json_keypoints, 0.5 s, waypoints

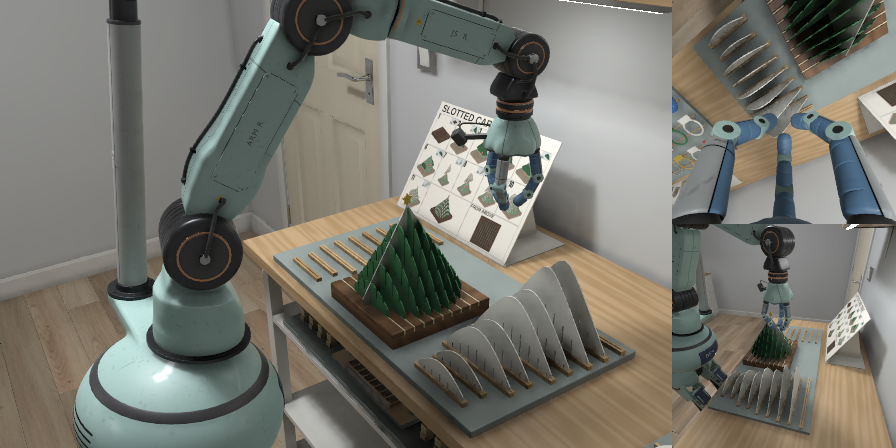R 492 -118 289, -2 0 -100, 87 49 -2, 19, tips 0 -17 147, 15 9 147, -15 9 146. Base. Camera -313 -957 797, 43 79 -43, 86 -50 -5
{"arm": {"points": [494.0, -117.7, 408.9, 474.6, -127.0, 289.3, 508.7, -108.1, 288.7], "thumb": [0.0, -17.4, 146.8], "index": [15.2, 9.0, 146.7], "middle": [-14.8, 9.1, 146.3]}, "base": [0.0, 0.0, 0.000]}

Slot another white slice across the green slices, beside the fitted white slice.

{"arm": {"points": [537.5, -185.3, 323.6, 518.3, -185.0, 203.6, 557.2, -184.4, 203.7], "thumb": [0.0, -17.2, 146.7], "index": [15.3, 9.0, 146.7], "middle": [-14.9, 9.3, 146.3]}, "base": [0.0, 0.2, 0.000]}
